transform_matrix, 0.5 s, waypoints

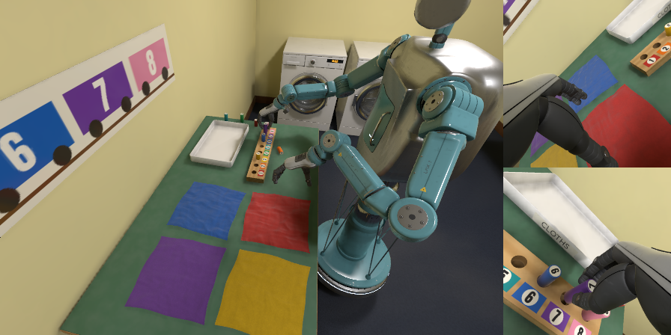R 577 -263 87, 0 0 -100, 100 0 0, 15, tips 15 33 125, 21 63 125, 4 63 125. L 402 243 193, 0 0 -100, -100 0 0, 96, tips 15 12 123, 21 -106 124, 4 -106 125. Base. Camera 421 899 818, 15 -74 -66, -98 -20 1
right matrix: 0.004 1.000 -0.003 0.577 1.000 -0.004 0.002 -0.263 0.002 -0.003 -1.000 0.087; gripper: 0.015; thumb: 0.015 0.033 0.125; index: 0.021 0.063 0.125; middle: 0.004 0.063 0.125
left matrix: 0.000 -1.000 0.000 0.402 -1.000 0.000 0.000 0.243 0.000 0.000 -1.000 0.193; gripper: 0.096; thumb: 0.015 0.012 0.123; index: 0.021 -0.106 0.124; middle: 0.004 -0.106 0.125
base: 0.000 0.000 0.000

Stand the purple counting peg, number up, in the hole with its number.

right matrix: 0.004 1.000 0.011 0.576 1.000 -0.004 -0.003 -0.263 -0.003 0.011 -1.000 0.075; gripper: 0.000; thumb: 0.015 0.040 0.123; index: 0.020 0.058 0.124; middle: 0.004 0.060 0.124
